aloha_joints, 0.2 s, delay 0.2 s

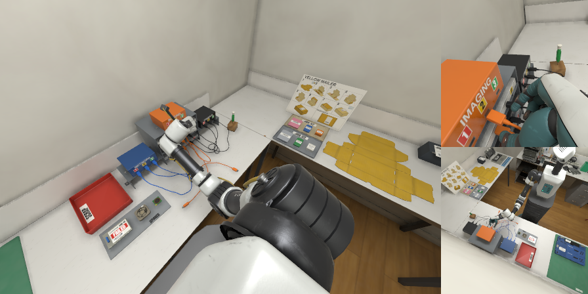R joints 22 8 90 -31 -72 104, 586 -389 242, 70 0 -71, 0 -100 0, 19, tips 16 23 125, 15 71 126, 6 43 74, -10 40 66, -21 39 60. Torso joints 448. Base. Head -50 48. Camera 43 -64 748, 43 -51 -75, -77 -64 0
[0.384, 0.144, 1.575, -0.548, -1.259, 1.818, 0.19, 0.016, 0.023, 0.125, 0.015, 0.071, 0.126, 0.006, 0.043, 0.074, -0.010, 0.040, 0.066, -0.021, 0.039, 0.060, 0.448, 0.000, 0.000, 0.000, -0.871, 0.838]

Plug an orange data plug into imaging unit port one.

[0.380, 0.134, 1.581, -0.558, -1.260, 1.819, 0.00, 0.017, 0.053, 0.117, 0.019, 0.041, 0.118, 0.006, 0.043, 0.072, -0.010, 0.040, 0.064, -0.021, 0.040, 0.058, 0.448, 0.000, 0.000, 0.000, -0.868, 0.839]
